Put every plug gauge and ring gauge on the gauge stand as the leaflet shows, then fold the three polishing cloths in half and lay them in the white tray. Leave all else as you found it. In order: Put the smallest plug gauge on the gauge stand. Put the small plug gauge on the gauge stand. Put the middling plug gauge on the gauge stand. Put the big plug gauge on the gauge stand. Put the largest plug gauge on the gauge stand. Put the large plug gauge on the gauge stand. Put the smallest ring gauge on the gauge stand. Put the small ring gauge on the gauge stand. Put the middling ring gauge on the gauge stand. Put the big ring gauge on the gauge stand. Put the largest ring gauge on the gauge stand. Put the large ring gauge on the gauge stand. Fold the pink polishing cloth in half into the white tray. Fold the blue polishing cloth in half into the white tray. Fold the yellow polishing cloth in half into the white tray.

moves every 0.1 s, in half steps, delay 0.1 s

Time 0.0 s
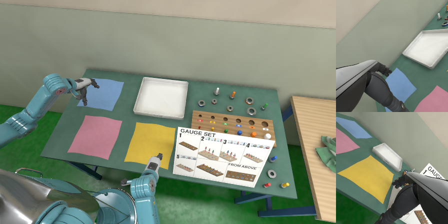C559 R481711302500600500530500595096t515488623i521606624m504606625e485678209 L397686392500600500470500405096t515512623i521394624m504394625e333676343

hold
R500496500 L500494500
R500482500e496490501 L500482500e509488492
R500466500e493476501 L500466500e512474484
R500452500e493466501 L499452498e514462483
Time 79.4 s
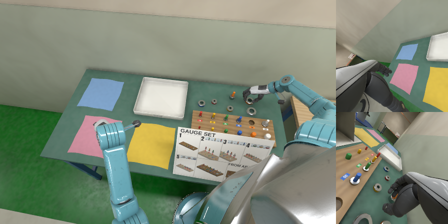C559 R616721409493600504410492544029t515525624i522569625m504570626e648646335 L442661322500600500575500434096t515512623i521394624m504394625e471654247

R467502547500536500500
R468504545500538500500
R471504544502538501500
R472504542502536501500
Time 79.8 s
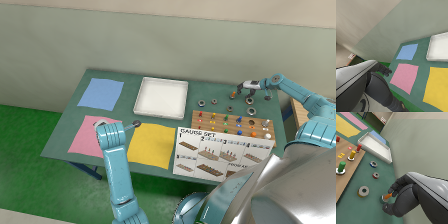C559 R609722419494600505426492566029t515525624i522569625m504570626e645645339 L442661322500600500575500434096t515512623i521394624m504394625e471654247

R473504538500534500500
R477506536500532500500
R483512527500526500500
R487516518500518500500
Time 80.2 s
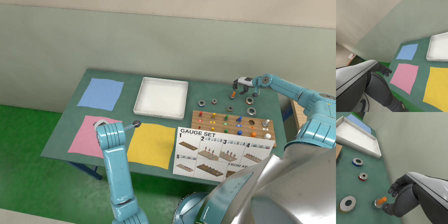C559 R605723426496600507441492580029t515525624i522569625m504570626e642644343 L442661322500600500575500434096t515512623i521394624m504394625e471654247

R492528512500510500500
R494538508
R496544505
R499544502
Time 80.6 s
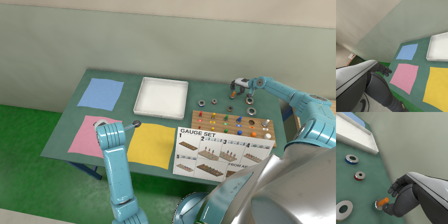C559 R603730428496600507446492584029t515525624i522569625m504570626e634650345 L442661322500600500575500434096t515512623i521394624m504394625e471654247

R500536500
R500524500
R500512500
hold
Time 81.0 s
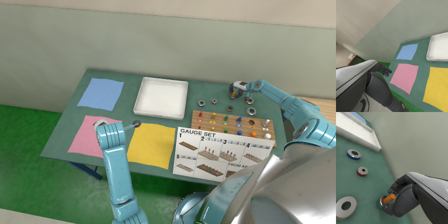C559 R603736428496600507446492584029t515525624i522569625m504570626e629655345 L442661322500600500575500434096t515512623i521394624m504394625e471654247

hold
hold
Rt500504500i500496500m500494499
Rm500494499
Rt500504500i500496500m500495500
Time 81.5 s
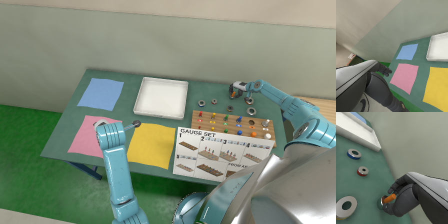C559 R603736428496600507446492584023t515527624i522566625m504566625e629655345 L442661322500600500575500434096t515512623i521394624m504394625e471654247

Rt500503500i500496500m500496500
Rt500503500i500496500m500496500
Rt500503500i500496500m500495500
Rt500503500i500496500m500496500
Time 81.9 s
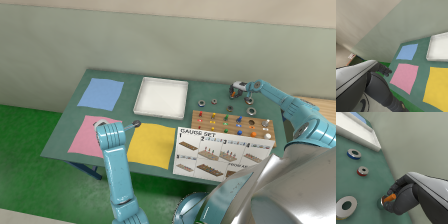C559 R603736428496600507446492584015t515531624i522562625m504561625e629655345 L442661322500600500575500434096t515512623i521394624m504394625e471654247

Rt500504500i500496500m500496500
Ri500495500m500501500
Rt500504500i500495500m500501500
Rt500504500i499500500
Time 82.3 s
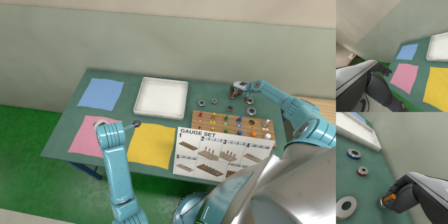C559 R603736428496600507446492584009t515535624i522558626m504560625e629655345 L442661322500600500575500434096t515512623i521394624m504394625e471654247

Rt500504500
Rt501504498i499495498m500498499
Rt501508497i500490497m500496498
Rt501512496i499487496m500494498
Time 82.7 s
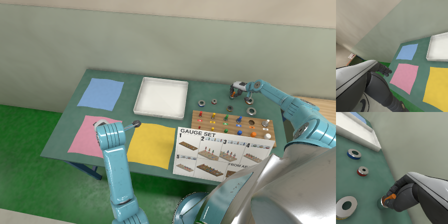C559 R603736428496600507446492584006t515536624i521557625m504559625e629655345 L442661322500600500575500434096t515512623i521394624m504394625e471654247

Ri499489496
Rt502513496i499492497
hold
hold
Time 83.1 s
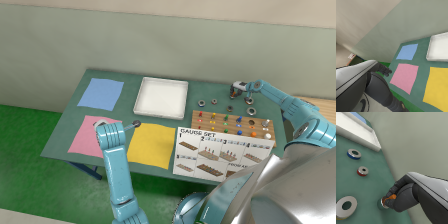C559 R603736428496600507446492584004t515537624i521555625m504558625e629655345 L442661322500600500575500434096t515512623i521394624m504394625e471654247

R502482501
R502464501
R501448498t502513495i499491497e547448502
R502442490t501512496i499492497
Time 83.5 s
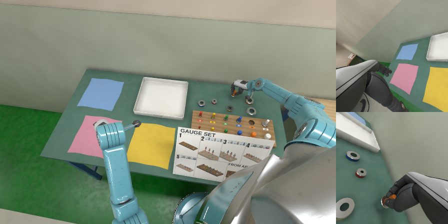C559 R603731428496600507446492584004t515537624i521555625m504558625e633652345 L442661322500600500575500434096t515512623i521394624m504394625e471654247

R507452481500490500500t502514494i499491496m501495497
R511470472500480500500t502516494i499489496m501494497
R518484462500472500500t502518493i499488495m501493497
R522490453500466500500
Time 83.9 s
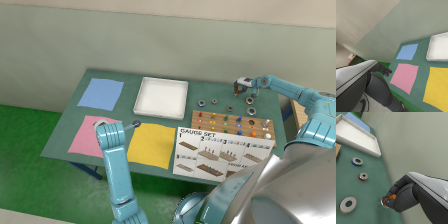C559 R606723422496600507436492576004t515538624i520554625m504559625e644642343 L442661322500600500575500434096t515512623i521394624m504394625e471654247

R526494448500464500500
R527496446502464501500t502518493m500491496
R525498446500466500500t501515494i500491496
R523498445500466500500
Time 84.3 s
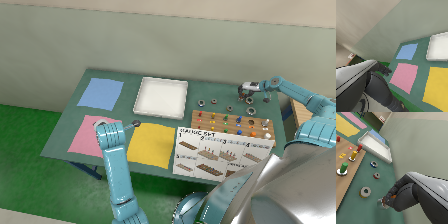C559 R611722411494600506419492557000t516540623i520550623m503560626e649644335 L442661322500600500575500434096t515512623i521394624m504394625e471654247

R524496443500466500500
R525498437500466500500
R526498424500468500500e529490461
R527500413498472499500t500515494
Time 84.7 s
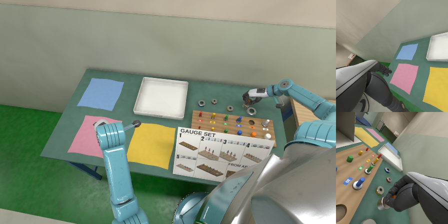C559 R616721397493600505407491536000t516540623i521549623m503559626e654644327 L442661322500600500575500434096t515512623i521394624m504394625e471654247

R528502411498474499500m502490495
R524504419500476500500
R518514438500480500500m501489495
R510522460500488500500
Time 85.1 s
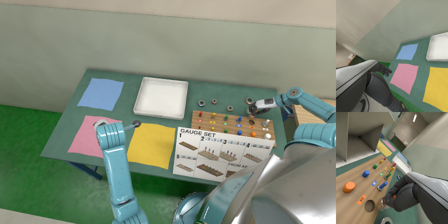C559 R621723380492600504402492519000t516539623i521549623m504560626e659643316 L442661322500600500575500434096t515512623i521394624m504394625e471654247

R505526480498494499500
R503522495
R500512500
hold
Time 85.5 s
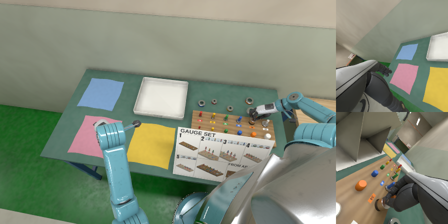C559 R622727378493600503402492516000t516539623i521549623m503559626e658646316 L442661322500600500575500434096t515512623i521394624m504394625e471654247

hold
hold
R500500496504500500500
R500502491509500500500t499515494
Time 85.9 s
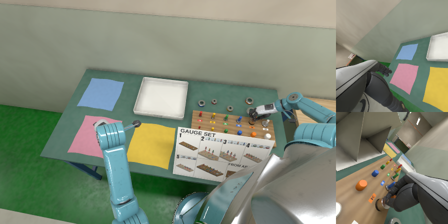C559 R622727377493600504402492516000t516539623i521549623m503559626e658646315 L442661322500600500575500434096t515512623i521394624m504394625e471654247

hold
R500504496
R500506500502500501500
R500508500
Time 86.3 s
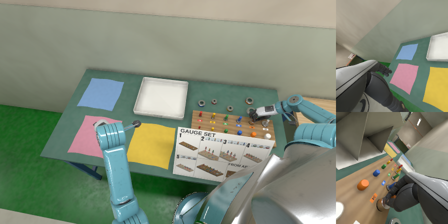C559 R622729377493599507402492516000t516539623i521549623m503559626e658647313 L442661322500600500575500434096t515512623i521394624m504394625e471654247

R500510500
R500512500
R499514502
R500514500t498515495m502489495e497504507
